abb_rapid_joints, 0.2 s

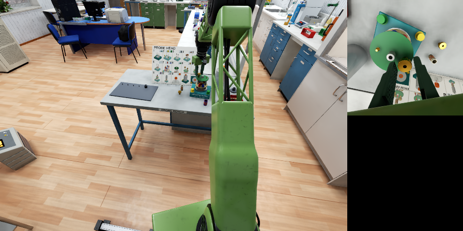R joints 14 42 82 0 56 155, 932 -220 158, 0 0 -100, -18 98 0, 33. Torso joints 633. Base. Camera 20 176 679, 71 -16 -69, -22 -97 0
MoveAbsJ [14.2,41.5,82.4,0.2,56.0,155.2], vmax, fine, tool0;
g_MoveTo 33.4;
Set_torso [632.7];
Set_base [0.0,0.0,0.0];

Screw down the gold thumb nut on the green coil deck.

MoveAbsJ [14.2,41.5,82.4,0.1,56.1,145.7], vmax, fine, tool0;
g_MoveTo 38.7;
Set_base [0.0,0.1,0.0];
